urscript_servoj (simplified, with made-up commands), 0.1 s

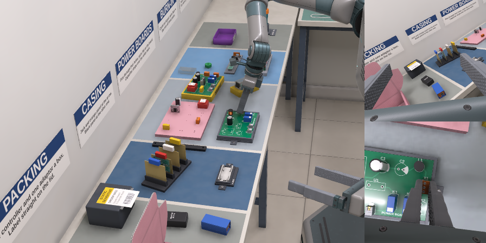R joints 100 33 -120 126 -115 70 109, 538 -158 799, 28 -5 -96, -18 -98 0, 12. L joints -10 39 72 106 116 -90 120, 381 593 1038, 82 -57 -7, -57 -77 -28, 128. Torso joints 629. Base. Camera 549 1652 1871, 11 -84 -53, -99 -8 -7
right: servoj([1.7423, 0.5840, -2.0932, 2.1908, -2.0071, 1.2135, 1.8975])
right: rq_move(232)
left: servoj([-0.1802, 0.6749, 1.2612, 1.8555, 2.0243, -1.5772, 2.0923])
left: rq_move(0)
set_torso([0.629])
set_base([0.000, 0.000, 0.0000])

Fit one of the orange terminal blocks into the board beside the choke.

right: servoj([1.7322, 0.5825, -2.0955, 2.1884, -2.0185, 1.2122, 1.9021])
right: rq_move(254)
set_base([0.000, 0.000, 0.0003])
